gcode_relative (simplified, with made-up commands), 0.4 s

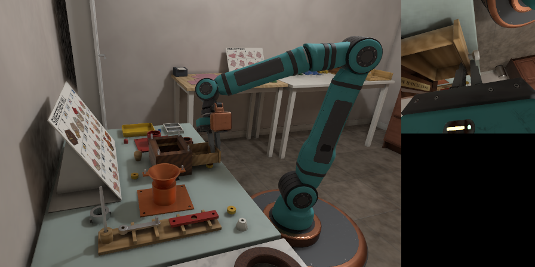R 441 -99 55, 10 50 -86, -98 19 0, 11. Base. Camera 957 650 506, -47 -79 -39, -87 50 4

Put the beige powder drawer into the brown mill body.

G91 G1 X5.0 Y0.4 Z1.0 A-2.0 B-0.6 C0.0 S0.4
